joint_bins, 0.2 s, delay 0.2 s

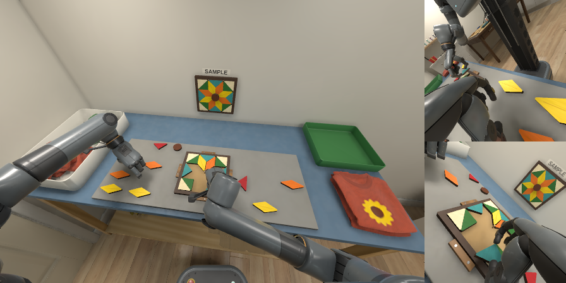R joints 11 25 -59 123 -9 -86 59, 419 -1 56, -1 1 -100, 99 13 -1, 19, tips 17 22 108, 26 70 108, 6 45 64, -13 42 57. L joints 34 64 -38 86 107 -92 -102, 495 325 58, 2 -1 -100, 53 85 0, 25, tips 17 -18 108, 27 -75 109, 6 -44 75, -13 -40 66. Torso joints 677. Base. Camera 130 0 632, 68 0 -73, -1 -100 0

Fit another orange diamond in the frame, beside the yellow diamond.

129 112 127 109 116 118 150 10 128 128 128 128 128 128 128 128 128 128 128 128 137 119 119 106 113 115 87 66 128 128 128 128 128 128 128 128 128 128 128 128 128 128 128 128
